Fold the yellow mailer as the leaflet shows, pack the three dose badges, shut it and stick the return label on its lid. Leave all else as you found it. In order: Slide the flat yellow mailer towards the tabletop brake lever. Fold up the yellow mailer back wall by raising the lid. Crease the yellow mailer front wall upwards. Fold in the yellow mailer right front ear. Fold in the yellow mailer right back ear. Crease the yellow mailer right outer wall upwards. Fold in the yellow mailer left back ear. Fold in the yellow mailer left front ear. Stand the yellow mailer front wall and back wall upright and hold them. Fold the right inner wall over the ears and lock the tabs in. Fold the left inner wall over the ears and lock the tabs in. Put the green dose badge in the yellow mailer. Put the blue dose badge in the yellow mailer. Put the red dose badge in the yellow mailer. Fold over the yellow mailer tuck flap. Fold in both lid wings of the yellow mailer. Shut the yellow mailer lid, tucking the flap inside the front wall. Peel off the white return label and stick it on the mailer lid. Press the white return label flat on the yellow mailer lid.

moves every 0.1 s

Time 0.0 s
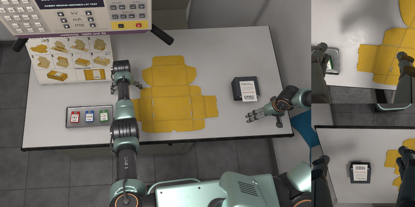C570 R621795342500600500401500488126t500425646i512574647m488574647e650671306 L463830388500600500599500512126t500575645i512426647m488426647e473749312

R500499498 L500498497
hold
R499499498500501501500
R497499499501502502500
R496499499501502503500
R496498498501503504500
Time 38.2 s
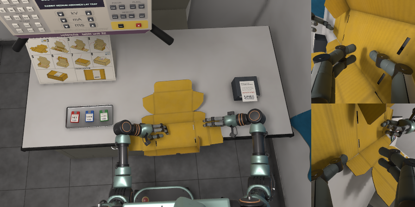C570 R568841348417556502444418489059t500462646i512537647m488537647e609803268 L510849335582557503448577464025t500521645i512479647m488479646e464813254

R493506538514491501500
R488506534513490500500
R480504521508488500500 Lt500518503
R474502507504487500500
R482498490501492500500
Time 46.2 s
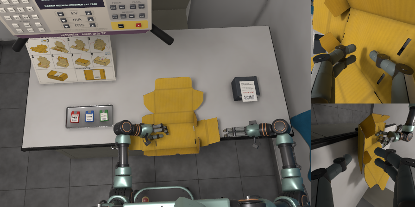C570 R589826331417555502445418485043t500469645i512529646m488530647e636787251 L510849335582557503447577464025t500521645i512479647m488479646e465813254

hold
hold
R499500500
R496499500t500504500i500497500m500496500
R479494499500501497500t500511500i500490500m500489500
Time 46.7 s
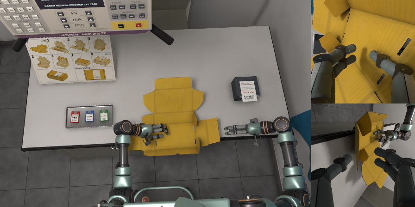C570 R588823332417555502445418485042t500470645i512529646m488529647e636787251 L511849335582557503447577464025t500521645i512479647m488479646e465813254

R460489498500502494500t500506499i500496500m500496499
R451492499498503492500t500502500m500498500
R450498502496504491500t500503500i500496500m500495500
R451504505495505490500m500496500
R451507506495506489500m500496500
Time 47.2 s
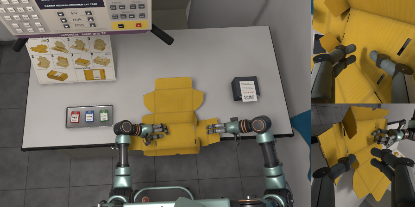C570 R564822332426567504433426492025t500479645i512521646m488521646e621800254 L511849335582557503447577464025t500521645i512479647m488479646e465813254

R452509507495507489500t500506498i500496499m500496499
R452510507494507490500t500513495i500491497m500490497
R452512507494506491500t500502500i500499500m500498500
R456515505495505492500t500496502i500502501m500502501
R463522502497503494500i500504502
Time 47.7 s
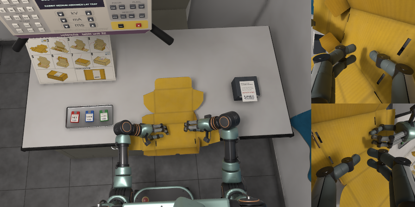C570 R539829336439579504421439508015t500484644i512516646m488516646e579813261 L510849335582557503447577464025t500521645i512479647m488479646e465813254

R472530499
R484533499
R494532500 Lt500518503
R499528500
R500523499
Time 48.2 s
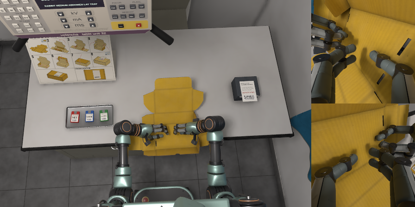C570 R531846336441581504420441509020t500481645i512518647m488518646e568814256 L510849335582557503448577464025t500521645i512479647m488479646e465813254

R501519499
R500515500
R500508500
Rt500496502
Rt500493502
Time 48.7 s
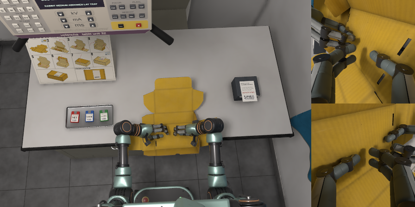C570 R531851336441581504420441509015t500486643i512518647m488518646e569814255 L510849335582557503447577464025t500521645i512479647m488479646e465813254

Rt500492503
Rt500490503 L499504498t500522503i500495500m500495500
Rt500489504 L499497499t500532501i500487500m500487500
Rt500488504 L496488499t500538499i500484500m500484500
Rt500487504 L485485499t500536497
Rt500486505 L474486498t500528497
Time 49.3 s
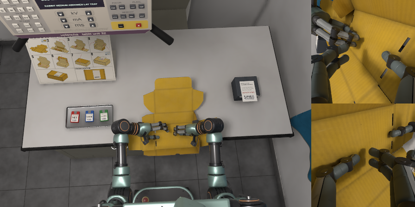C570 R531851336441581504420441509016t500485643i512518647m488518646e569814255 L507844335582557503447577464068t500549645i512464647m488464646e463813254

Rt500485505 L465488497t500519497
Rt500485505 L463490497501501500500t500509499
Rt500484504 L468493496507502501500t500499500
Rt500484504 L475495494513503501500t500485502
Rt500483504 L479497494515504501500t500480502
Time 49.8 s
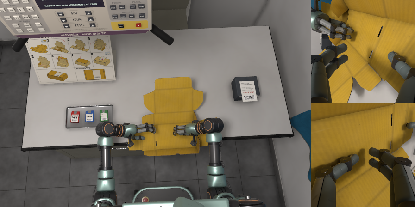C570 R531851336441581504420441509018t500483644i512518647m488518646e569814255 L490840333581558508445580476073t500553644i512463647m488463646e448814251

L480498498516504502500t500483501
Rt500482504 L484501509516505501500t500490501
L489504520515506501500
Rt500482505 L494507530515507501500
Rt500482505 L497508537514508501500t500499500
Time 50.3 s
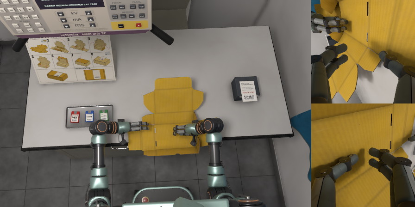C570 R531851336441581504420441509019t500482645i512518647m488518646e569814255 L483842343582556515443582507060t500539646i512463647m488463646e441813253

Rt500481505 L501508540514509501500
L505508536512509501500
L516506524508511501500
Rt500481504 L524502511503513501500
L519496493501509501500
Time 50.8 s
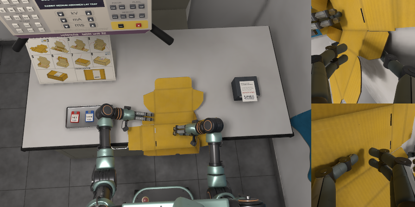C570 R531850336441581504420441509019t500482645i512518647m488518646e569814255 L491845356584554506447579530059t500539646i512463647m488463646e448806273

L508491477
L505488470
L509486473
L518487478
L525489485500500499500
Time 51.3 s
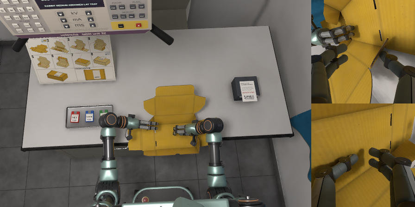C570 R531850336441581504420441509019t500482645i512518647m488518646e569814255 L496839342583555506446578531061t500540646i512462647m488463646e451812261

L529492494500500496500
L531496502500500494500t500498500
L528502508500500493500t500497500
L523507512500500493500
L516511512500500494500
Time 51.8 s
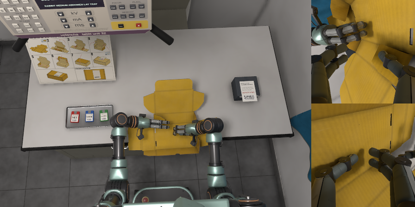C570 R531850336441581504420441509019t500482645i512518647m488518646e569814255 L511839345589545506455584531058t500538646i512462647m488463646e461811262

L511511511501500496500
L506507506501500498500
Rt500482504 L500500501
L488491491499500504500
R501506499 L475485482499500509500t500501499
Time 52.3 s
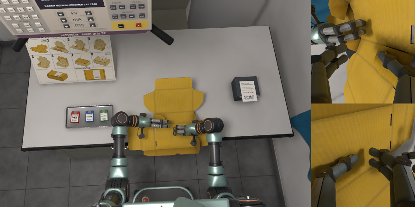C570 R531851336441581504420441509019t500482645i512518647m488518646e569814255 L509839345589546506454583531058t500537646i512462647m488463646e461811263

L465490484500500510500
L462498491499499508500t500502500
L469502492494496504500
L479502488490491501500
L483502485488488500500
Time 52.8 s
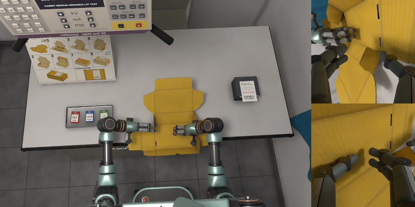C570 R531851336441581504420441509019t500482645i512518647m488518646e569814255 L493838338583555509444581518060t500539645i512462647m488463646e450813256

L484502484488488500500
L484502484488488499500
L486502483488488499500
L490503476488489498500
L495504470488489498500
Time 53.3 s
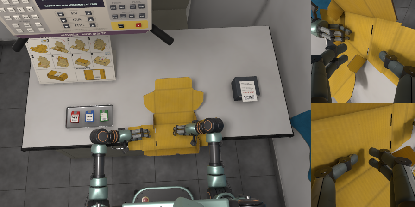C570 R531851336441581504420441509019t500482645i512518647m488518646e569814255 L485840327581556514445582486060t500539645i512462647m488463646e441814242

L499505464487489497500
L502505461487490496500
L505506461488491496500
L509506465489494496500
Rt500482503 L519505479492502498500
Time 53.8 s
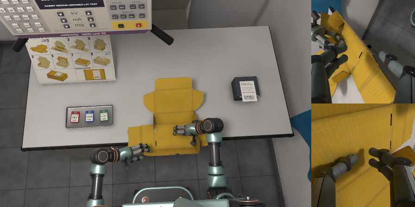C570 R531850336441581505420441509020t500482645i512518647m488518646e569814255 L488843307583555514454579460060t500539645i512462647m488463646e437812221

L526503497496509499500
L518498515499509500500
Rt500483504 L505494527500504500500
L502492530
L506491529t500499500
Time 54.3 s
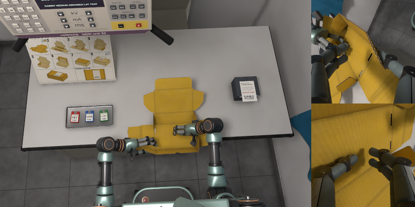C570 R530851336441581504420441509020t500482644i512518647m488518646e569814255 L494841317584554505451579463060t500540645i512462647m488463646e447815234

L514491526
L522492521
Rt500483505 L528493512500500497500
L531496503501500494500
L529500495501500493500t500498500
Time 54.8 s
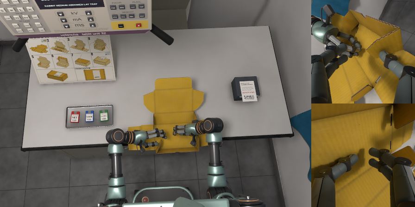C570 R531851336441581504420441509019t500482644i512518647m488518646e569814255 L507838324587549505456582463060t500540645i512462647m488463646e460815243

L524505489501499493500
L517508488500499495500t500498500
Rt500482505 L513509488500500496500
L507506493
L501501499
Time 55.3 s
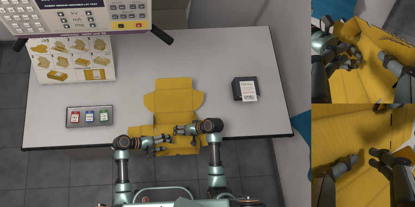C570 R531851336441581505420441509019t500482645i512518647m488518646e569814255 L515841319590543506462585463057t500537645i512462647m488463646e466815237

L487493509500500504500t500501500
L473488516499500508500
L463492512499500509500t500502500
L459499504499500508500
L461496498497498504500
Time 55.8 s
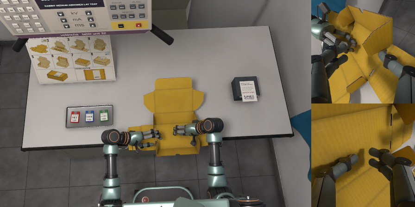C570 R531851336441581504420441509019t500482645i512518647m488518646e569814255 L497838324584554505452579462059t500538645i512462647m488463646e454816242

L465492498495496500500
L475493498492493498500
L484496499489491497500
L490498499488491496500
L491498499487491496500
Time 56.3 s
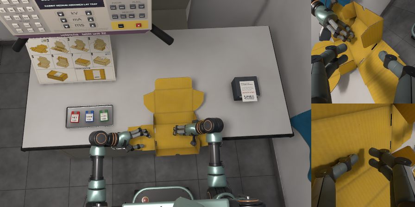C570 R531851336441581504420441509019t500482645i512518647m488518646e569814255 L486836323586551508462572441059t500539645i512462647m488463646e439814240

Rt500482504 L491498500487490496500
L491499500488491497500
L491499499488491497500
L491499499488491497500
L492498500488491497500
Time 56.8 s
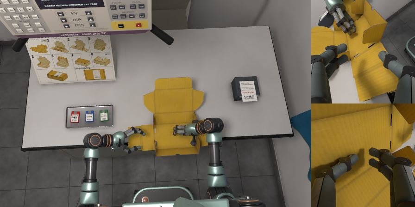C570 R531850336441581504420441509019t500482645i512518647m488518646e569814255 L481835323587548511479557421059t500539645i512462647m488463646e432812237

L492498500489491497500
L496499500493494498500
hold
hold
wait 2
Lt500504501i500496501m500496501
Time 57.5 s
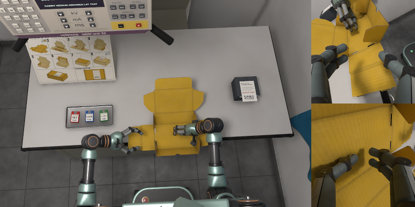C570 R531850336441581504420441509019t500482645i512518647m488518646e569814255 L479835323587547513486550415059t500539645i512462647m488462646e429811236

Lt500520501i500480501m500480501
Lt500542495i500457495m500457495
Lt500553484i500452488m500451488
Lt500543479i500457482m500457482
Li500473485m500474485
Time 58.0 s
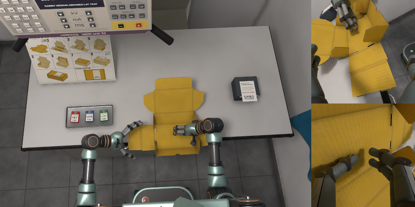C570 R531850336441581504420441509019t500482645i512518647m488518646e569814255 L479835323587547513486551415126t500594632i512407635m488407635e429811236

Rt500482503 L500500500t500510492i500486490m500486490
Lt500508493
Lt500504496i500498498
Lt500502497
L502501500497498499500
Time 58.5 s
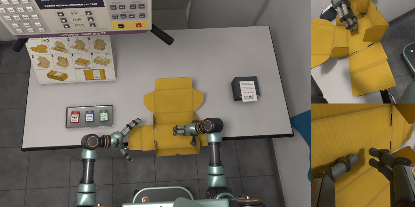C570 R530851336441581504420441509020t500482644i512518647m488518646e569814255 L479835323587547513486550415126t500601626i512398629m488399630e429811236

L504505501491494497500
Rt500483505 L505507502487491495500
L505508502486489495500
L505508502487490496500
L506508502487490496500
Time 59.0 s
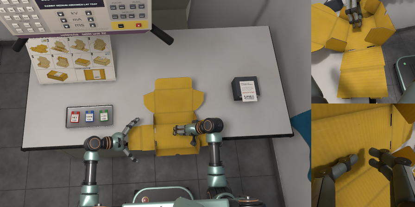C570 R530851336441581505420441509020t500482644i512518647m488518646e569814255 L481839324588543518505529404126t500601626i512398629m488399630e432812235

L506508502486490495500
L505508502486490495500
L506509502487490495500
L508511502487489495500
L516516501490489494500
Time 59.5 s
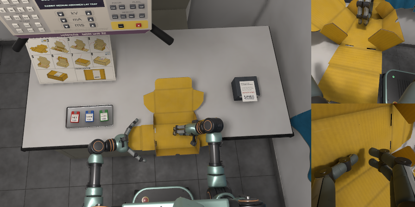C570 R531851336441581504420441509019t500482644i512518647m488518646e569814255 L485844326588540525526503404126t500601626i512398629m488399630e436813233

L526522500495490494500
L531521500498492495500
L532513502499495496500
L523505507499497498500
Rt500483505 L510501515499499498500
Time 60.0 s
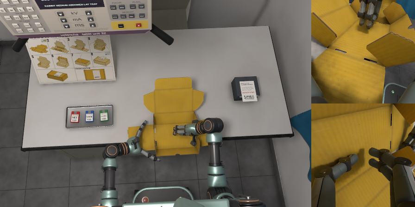C570 R531851336441581505420441509019t500482644i512518647m488518646e569814255 L499852328588534533537496407126t500601626i512398629m488399630e451816230

L501499519499501498500
L500498521499502498500
L503498518499505498500
L507498512500508498500
L508499508500510498500t500501500
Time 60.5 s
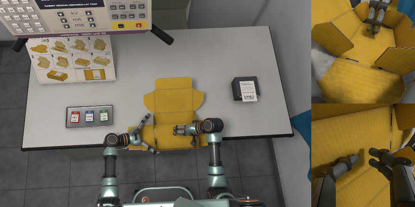C570 R531850336441581505420441509019t500482645i512518647m488518646e569814255 L501851336592530524527493404126t500602626i512398629m488399630e452815244

L509500505500511498500
L509500502501511499500
L508499500501511499500
L507497495503509500500
Rt500482504 L505493488505506500500t500499501
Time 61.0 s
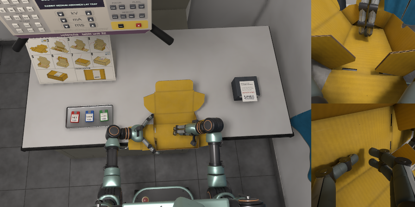C570 R531851336441581504420441509019t500482645i512518647m488518646e569814255 L505850335596528508509496400126t500603625i512397628m488399630e453813255

L504492487505504500500
L503495493
hold
hold
L501498500t500495504m500505503
Rt500483503 L499498499t500488510m500513508
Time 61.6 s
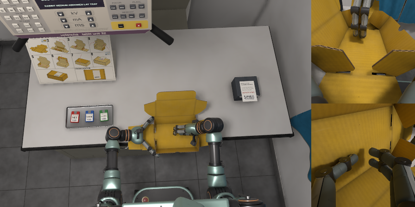C570 R531850336441581505420441509019t500482645i512518647m488518646e569814255 L505849333596527507507499400126t500602626i512397628m488400630e453814252

L498498500t500498501i500503502m500502501
L498498500i500505504m500499500
L498498500t500498501i500511507m500502501
L497498499t500494505i500508506
L497499499i500506504
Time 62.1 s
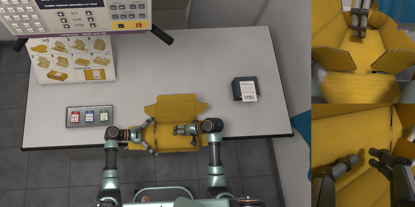C570 R531851336441581505420441509019t500482644i512518647m488518646e569814255 L504848333596527506506499400126t500596630i512405633m488408635e452814252

L497499500t500495504m500503502
L497499500t500494503i500505502m500504502
Rt500483505 L497499500t500494504i500505503m500505503
Lt500495504i500505503m500505503
Lt500495503i500505503m500505502
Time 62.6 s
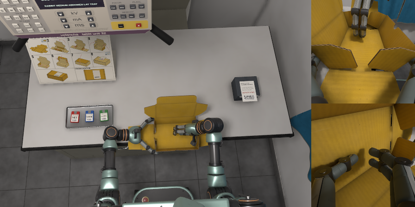C570 R531851336441581505420441509019t500482644i512518647m488518646e569814255 L502848332596527506506499400126t500590635i512409636m488413638e451814252

Lt500493504i500508504m500506503
Lt500492504i500509504m500506503
Lt500493504i500508504m500505503
Lt500493504m500506503
Li500505503m500506503
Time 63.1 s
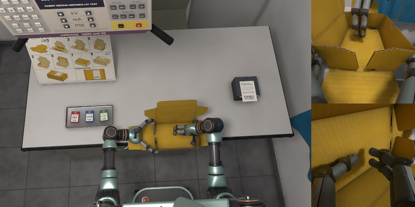C570 R531851336441581505420441509019t500482645i512518647m488518646e569814255 L502848333596527506506500400126t500585638i512415639m488419641e451814252

Lt500493504i500506503m500508504
Lt500493503i500506503m500509504
Lt500496502i500503502
Lt500497502i500503502m500508504
Lt500499502i500501502m500506503
Lt500499501i500500501m500502502
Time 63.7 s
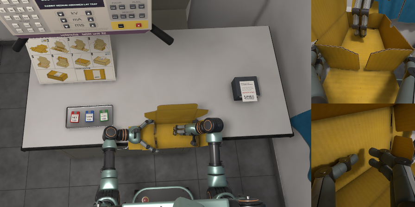C570 R531851336441581505420441509019t500482645i512518647m488518646e569814255 L501848333596528506507500400126t500582641i512419642m488423644e451814252

L502500500t500499500i500500499m500500499
Lt500500499i500500498m500499499
hold
Lt500503499i500495498m500494498
Lt500497503i500499501m500499501
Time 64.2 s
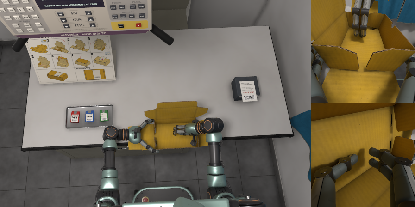C570 R531851336441581505420441509019t500482645i512518647m488518646e569814255 L502848333596528506506500400126t500585639i512415639m488418642e451814252

L500499501t500488506i500507504m500507503
Lt500480508i500516507m500515505
Lt500487505i500510505m500508503
L502500500t500493504i500506504m500506503
Lt500494504i500505504m500506504
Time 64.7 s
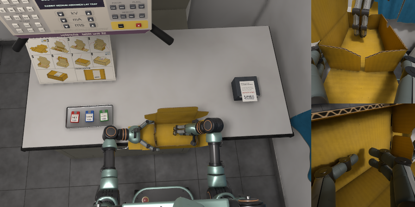C570 R531851336441581505420441509019t500482645i512518647m488518646e569814255 L502848333596527506506499400126t500576644i512424644m488425645e451814253

Lt500496503i500504503m500505503
Lt500497502i500503501m500504502
Lt500497501i500501500m500503501
Lt500497501i500499500m500502501
Lt500498501
Lm500501501
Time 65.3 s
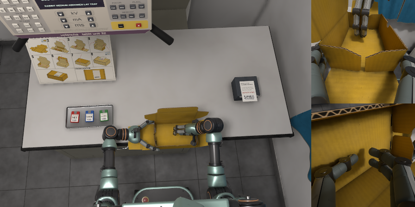C570 R531851336441581505420441509019t500482645i512518647m488518646e569814255 L501848333596527506506500400126t500577644i512422645m488425646e451814253

hold
hold
hold
R502494498t500475503i500508500m500508500 Lt500498501
R503481498t500470502i500511500m500511500 Lm500502501
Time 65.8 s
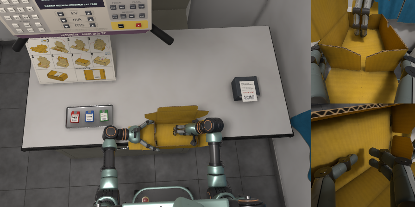C570 R531849336441581504420441509026t500477646i512520647m488520646e569814256 L502848333596527506506499400126t500579644i512422645m488424646e451814253

R509469500500501500500t500473500m500510500
R514460500t500490498 Li500501500
R521459499501500501500t500510499
R527462498501499503500t500515499
R536472495503496506500t500513499
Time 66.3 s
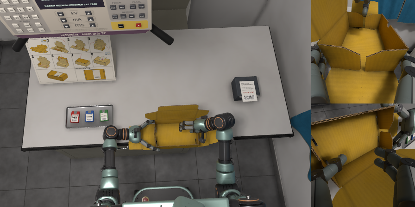C570 R540830336440580505420440509050t500462646i512529647m488529646e580814260 L502848333596527506506499400126t500579644i512422644m488424646e451814252

R543481493505494508500
R547486491506493510500t500503500
R547487490507493510500
R547488490506493510500
R545490492505494510500
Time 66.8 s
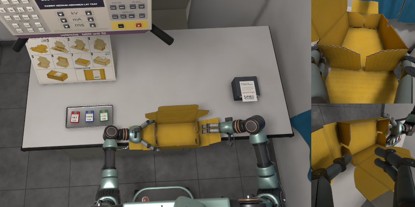C570 R564822332427568505431428492043t500469645i512529647m488530646e622799253 L502848333596528506506499400126t500579644i512421644m488424646e451814252

R546497495504496509500
R546504498502497508500
R546510500501498508500
R543516502500498508500
R532526501500499507500
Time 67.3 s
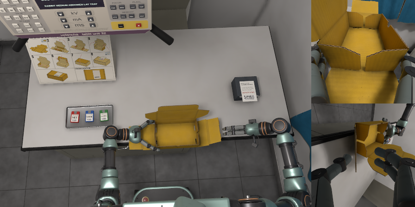C570 R590825332417556503444418486043t500469646i512529647m488530646e637786250 L502848333596528506506499400126t500579644i512421644m488424646e451814252

R517537500500499506500
R502543499500499504500
R491542499500499502500
R484527498
R480508498
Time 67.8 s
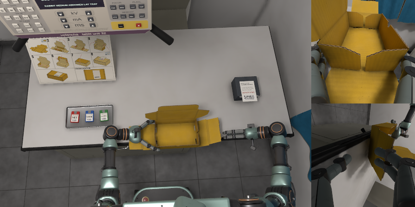C570 R591845332413549502451414485043t500469646i512529647m488530646e625797255 L502848333596528506506499400126t500579644i512422644m488424646e451814252

R487499498
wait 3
R499499499
hold
hold
R499499498
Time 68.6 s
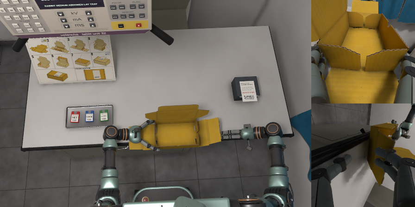C570 R587845331413550502451414485043t500469646i512529647m488530646e624797254 L502848333596528506506499400126t500579644i512421644m488424646e451814252

hold
hold
hold
R488496499
R477492498500500499500
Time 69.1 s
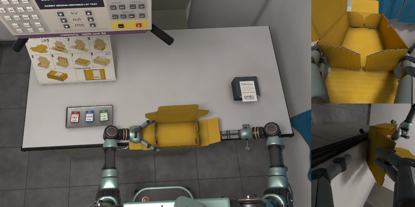C570 R584844331413550502451414485043t500469646i512529647m488529646e624798253 L502848333596528506506499400126t500579644i512421644m488424646e451814252

R473488497500501498500
R473486496500501497500
R474488495500500497500
R473490495500500497500
R472492495501501497500
